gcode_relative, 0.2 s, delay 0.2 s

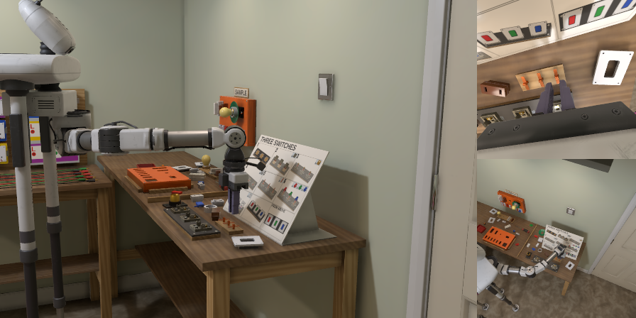R 796 -341 924, 0 0 -100, 33 -94 0, 14. Base. Camera 688 -1881 1348, 8 98 -17, 100 -8 1

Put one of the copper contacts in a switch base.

G91 G1 X0.9 Y-0.3 Z-8.0
